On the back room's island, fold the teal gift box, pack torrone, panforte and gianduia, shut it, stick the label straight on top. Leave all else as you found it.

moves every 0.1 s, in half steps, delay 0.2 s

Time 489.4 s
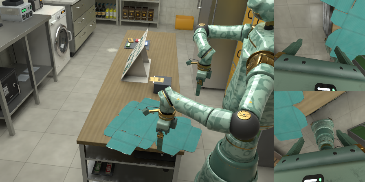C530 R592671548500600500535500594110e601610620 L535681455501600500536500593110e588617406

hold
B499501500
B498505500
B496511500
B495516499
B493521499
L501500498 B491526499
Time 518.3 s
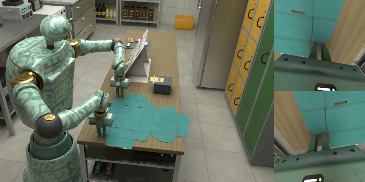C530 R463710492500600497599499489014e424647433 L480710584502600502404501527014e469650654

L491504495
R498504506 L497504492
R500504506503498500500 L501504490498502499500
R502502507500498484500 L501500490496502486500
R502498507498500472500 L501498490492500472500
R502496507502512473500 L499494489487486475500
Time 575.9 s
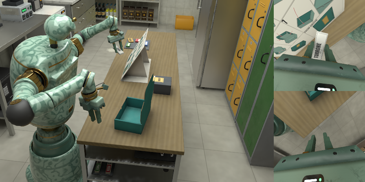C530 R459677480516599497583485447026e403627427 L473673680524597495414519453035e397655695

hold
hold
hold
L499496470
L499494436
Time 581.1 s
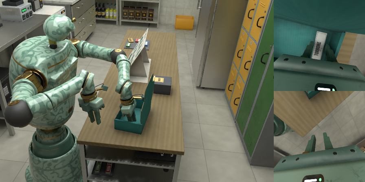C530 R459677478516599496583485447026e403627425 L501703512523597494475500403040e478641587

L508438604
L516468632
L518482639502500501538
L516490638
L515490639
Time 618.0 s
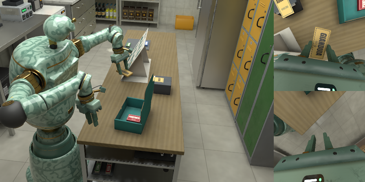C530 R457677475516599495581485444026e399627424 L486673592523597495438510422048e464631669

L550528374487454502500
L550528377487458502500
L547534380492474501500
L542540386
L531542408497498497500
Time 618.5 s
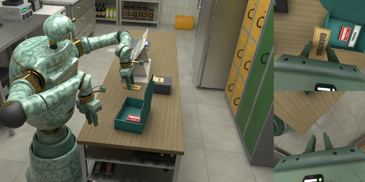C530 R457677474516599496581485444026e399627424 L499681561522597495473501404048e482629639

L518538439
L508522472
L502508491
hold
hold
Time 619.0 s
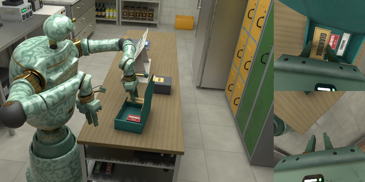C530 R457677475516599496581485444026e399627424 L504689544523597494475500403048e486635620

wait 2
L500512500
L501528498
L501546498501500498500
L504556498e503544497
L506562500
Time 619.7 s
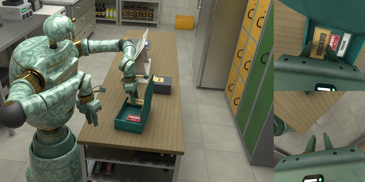C530 R457677475516599496581485444026e399627424 L504692543523597494475500403048e487637619

L506560500
L503548500
L500532500500500500505
L500516500
hold
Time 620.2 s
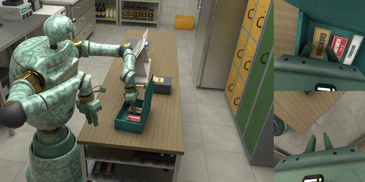C530 R457677475516599496581485444026e399627424 L506707543524597494475500403048e487647618

hold
hold
hold
R523488501511496496508 L499470502
R549474505524490494500 L499436502
R577460505535484490500 L499400504498500499500
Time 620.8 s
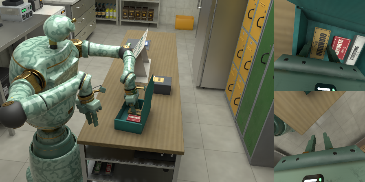C530 R457677475516599496581485444028e399627424 L506709543523597494475500403053e487649618

R594450507543480487500 L501384517497502495492
R601446508547478485500 L507400556493508478500
R606444509550478485500 L513426595484516460500
R606446512548478483500 L530446613479518451500
R608448516550478482500 L550452611479520448500
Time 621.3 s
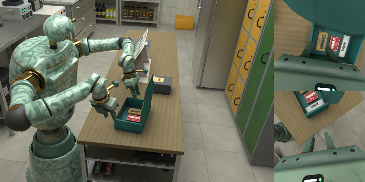C530 R479666476522592534589496454034e403631424 L507685550534594489471499404045e486635626

R605462532551478483500 L577450585480520446500
R596476548547480485500 L594448559482518448500
R575490551537484487500 L587456540485514459500
R547498543526490491500e549542534 L563468528489510470500
R520500525515496495500 L532482512493506484500
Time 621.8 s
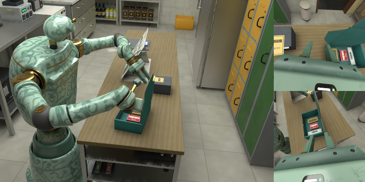C530 R505656484521565573596500472034e422637433 L524672572567566465454499411045e472643660

hold
hold
R499500502500500500500
hold
hold
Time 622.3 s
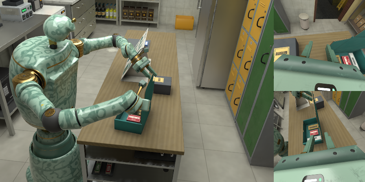C530 R510656488521557579597500475034e428643437 L531669575571557460451500413045e468646665

hold
hold
L499498502
R499498502
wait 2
R504512520500500500494
R510528540e515530513
R516546564
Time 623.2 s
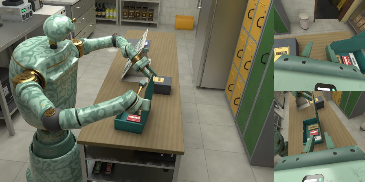C530 R510656489521557579597500475034e428643437 L531669575571557460451500413045e468646665

R521552574501500498500
R517544567
R511532546 L501502496
R505516522498500499500 L518518479
R500506506498500499472 L534534461
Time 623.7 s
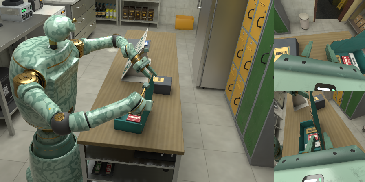C530 R514667505521557580597500475028e434651443 L531669575571557460451500413045e468646665

L524528460
L505510470
R499498502 L486500483500500500500
L475500486
L464500490
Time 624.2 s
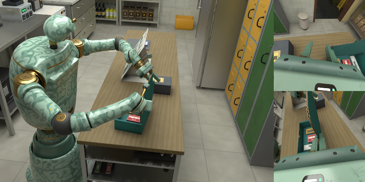C530 R515669506521557579597499475002e434652444 L535674567572557460451500413043e474649658

L457500489
L456498486500508500500
L462496480500518500500
L472494474502540501500
L483490467500560503500
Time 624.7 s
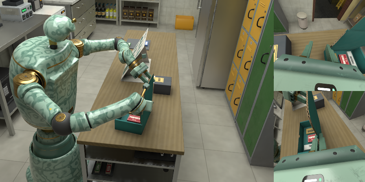C530 R515669505522557579597499474002e434652443 L527674565570557458449500414044e473649659

L493486465499572502500
L497486463498574499500
L502488464498574499500e514508480
L503488460498582499500e532528451
L498488456498586499500
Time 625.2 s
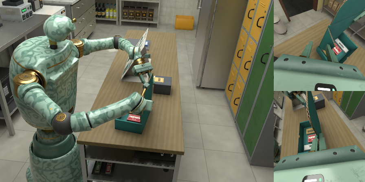C530 R515669506521557579597499475002e434652444 L524672557537559428411500454044e471648662

L495490456497580500500
L493492459497566500488
L490498468500544500500
L490500475501526498470
L492502482501518498500
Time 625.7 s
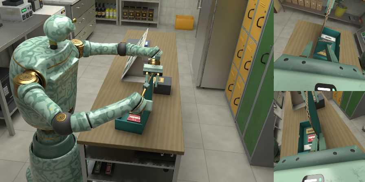C530 R515669506521557579597499475002e434652444 L524670547484557419402499518033e481653644

L490502487500516500493
L492502491500512500493
hold
hold
L496502499503500500500
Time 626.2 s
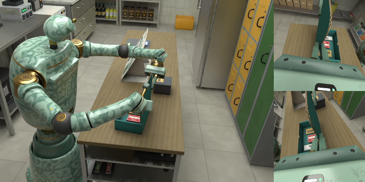C530 R515669506520558579597499476002e435652444 L523669544474556422405500532007e484652634

hold
hold
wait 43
R499498502500502500521
hold
hold
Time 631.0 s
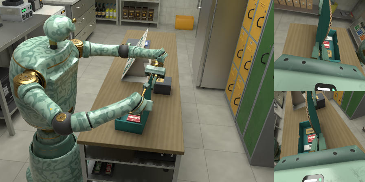C530 R515669506520557579597499476002e435652444 L523669544474557422405499531006e484652634

L496502502
R498498499
R496492489
R494482479500500500521
R490472465
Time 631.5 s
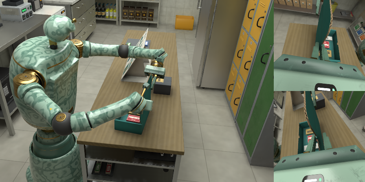C530 R514669506521558579597499475023e434652444 L523669544474557422405500532006e484652634

R487468457500502500500
R485466453500522500500
R485470450500542500500e432484444
R479474448501558498500e414482437
R476482448501564498500e412480443
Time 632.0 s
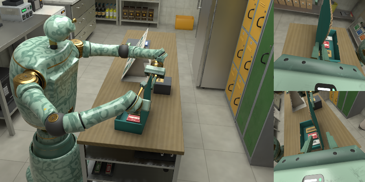C530 R512662496529558576594499465044e430649439 L523670544473557422405499532006e484652634

R475490447500570500500
R475498447502570501500
R475502447502568501500
R476508451502566501500
R489526467500568500500
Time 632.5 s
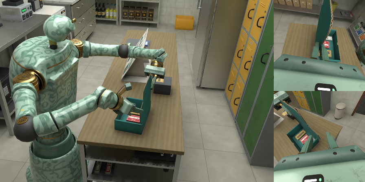C530 R506659482567557547558500418044e407644425 L523670544473557422405499532006e484652634

R505542485500566500500
R513540498501554498500
R511528502501540498500
R506514502500522500500
hold
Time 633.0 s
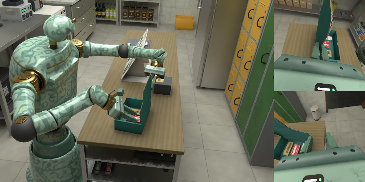C530 R505667476582557506508500400044e405643424 L523670544473557422405499532006e484652634

hold
R497498500
R502502501
R522518505500500494500
R541532511498502490500
R534526516497502492500
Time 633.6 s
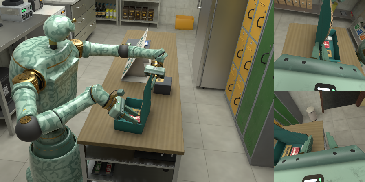C530 R506668477582557501501500400044e409644425 L523670544474557422405499532006e484652634

R516510521498500496500
R497500521
R486500522
R474500525
R467500527
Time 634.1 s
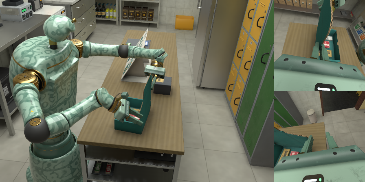C530 R511673480585553499500498400043e414648428 L523670544474557422405499532007e484652634

R468500531500492500500
R476498534500484500500
R489496538499462502500e481486492
R500494540497440503500e472478487
R507490535496430502500e478472489
